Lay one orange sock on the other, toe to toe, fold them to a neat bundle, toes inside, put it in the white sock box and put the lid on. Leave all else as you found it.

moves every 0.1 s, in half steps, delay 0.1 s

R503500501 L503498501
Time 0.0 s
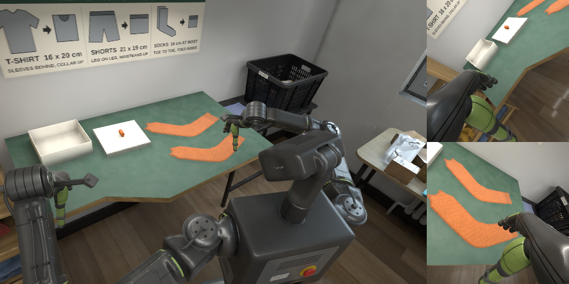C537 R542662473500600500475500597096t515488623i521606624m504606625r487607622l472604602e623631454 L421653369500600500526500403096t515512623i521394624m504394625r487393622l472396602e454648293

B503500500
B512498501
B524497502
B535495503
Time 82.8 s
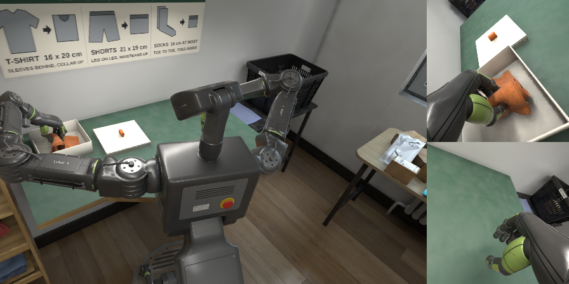C537 R514670502501600500503500600036t515522625i521572626m504572625r488573621l473574610e587603489 L366689471500600500422500437009t515462624i524439626m504438625r487443622l472442610e381646395

Lt500517501i498489500m500490500r501490499l501488500
Lt500516501i499490500m500493500r500489500l501492499
Lt500507500i499497500m500497500r500494500
Lt500501500m500500501
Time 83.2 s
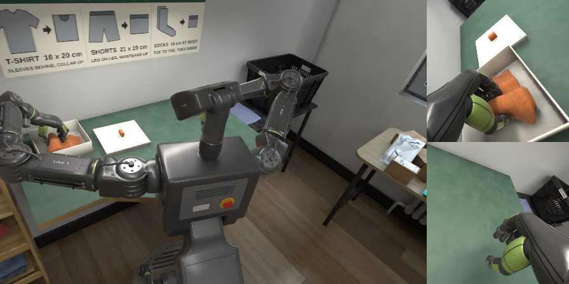C537 R514670502501600500503500600036t515522625i521572626m504572625r488573621l473574610e586603489 L366689471500600500422500437038t515480624i521426625m504427625r488429621l472427609e381645395

Lt500498500m500501500
Li500501500
L502496499
hold
L502494499
hold
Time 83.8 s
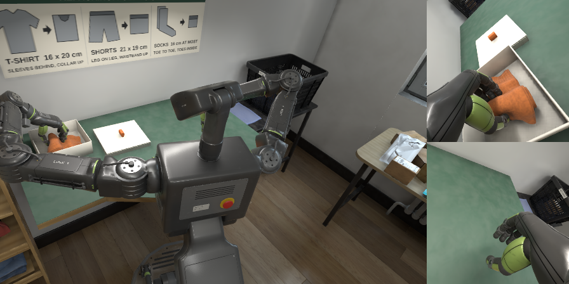C537 R514670502501600500503500600036t515522625i521572626m504572625r488573621l473574610e587603489 L366689471500600500422500437036t515479624i521428625m504428625r488427621l472425609e381645395

L502492499
L504482498
L504470498
L505454502
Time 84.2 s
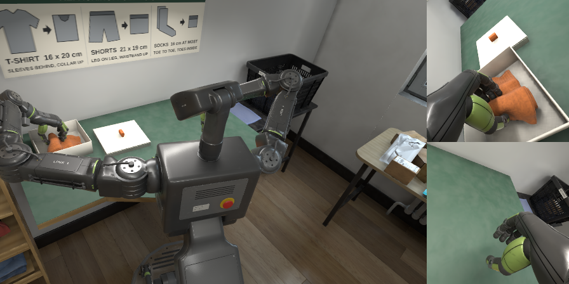C537 R514670502501600500503500600036t515522625i521572626m504572625r488573621l473574610e587603489 L366688471500600500422500437036t515479624i521428625m504428625r488427621l472425609e381645395

L514440507497500499500
L536436516
L559444528500502500500e503480507
L578464535
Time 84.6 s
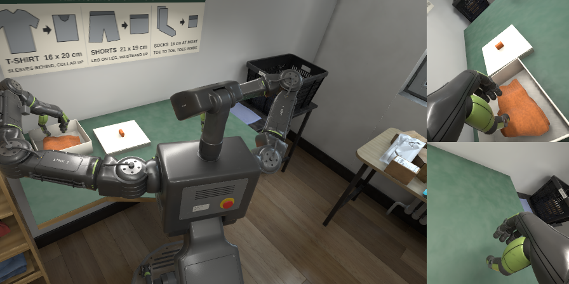C537 R514670502501600500503500600036t515522625i521572626m504572625r488573621l473574610e587603489 L370676473500600500422500437036t515479624i521428625m504428625r488427621l472425609e381643397

L588478539500502500500
L591488540500504500500
L593488539
L593488539500504500500e505486531
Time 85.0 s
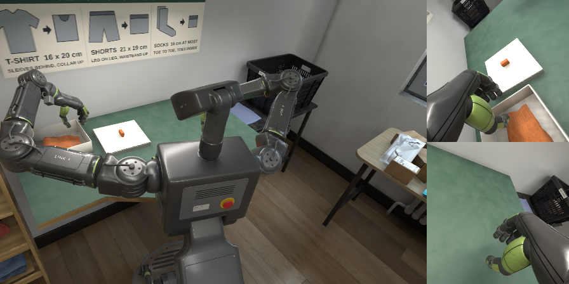C537 R514670502501600500503500600036t515522625i521572626m504572625r488573621l473574610e586603489 L387671482500600500421500439036t515479624i521428625m504428625r488427621l472425609e381640400

L593490539
L593488539502504499500
L591490540
L586490538502504499500
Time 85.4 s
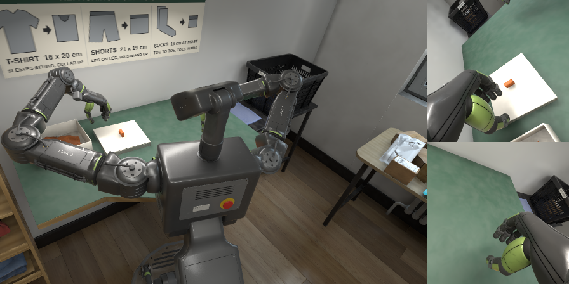C537 R514670502501600500503500600036t515522625i521572626m504572625r488573621l473574610e586603489 L407669491500600499419500441036t515479624i521428625m504428625r488427621l472425609e383638408

L577492533
L558494522500502500500e512484530
L537494514e508486518
L518494505
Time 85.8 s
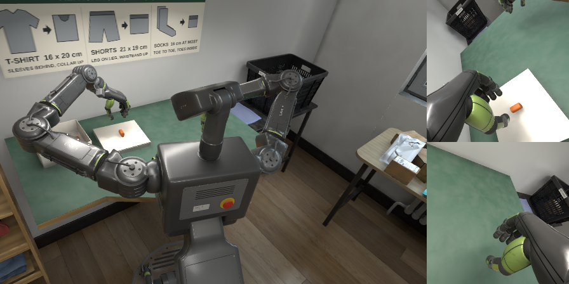C537 R514670502501600500503500600036t515522625i521572626m504572625r488573621l473574610e586603489 L423668498500600499418500443036t515479624i521428625m504428625r488427621l472425609e385635417

L507498501
hold
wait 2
L501498497
hold
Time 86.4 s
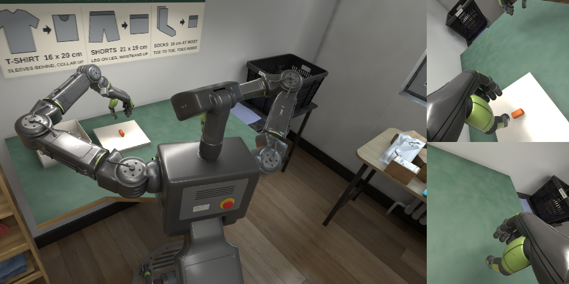C537 R514670502501600500503500600036t515522625i521572626m504572625r488573621l473574610e586603489 L425668499500600500418500443036t515479624i521428625m504428625r488427621l472425609e386635418

L499498498
hold
hold
L503500497
L503514497
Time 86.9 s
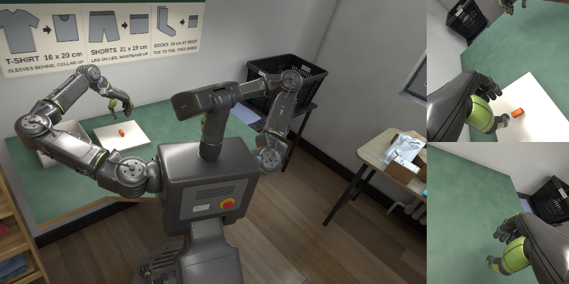C537 R514670502501600500503500600036t515522625i521572626m504572625r488573621l473574610e586603489 L425668499500600500418500443036t515479624i521428625m504428625r488427621l472425609e386635418

L502532499
L502554499
L502568499
L502566499
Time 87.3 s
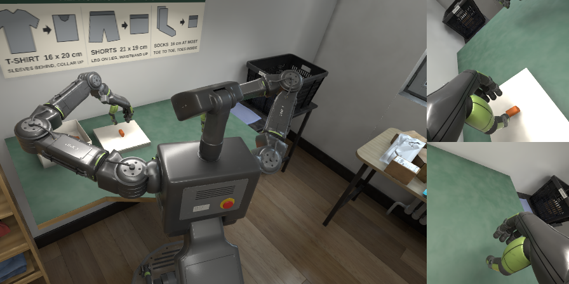C537 R514670502501600500503500600036t515522625i521572626m504572625r488573621l473574610e586603489 L425677499500600500418500443036t515479624i521428625m504428625r488427621l472425609e385638417

L502556499
L504540498
L504528498
L502512499
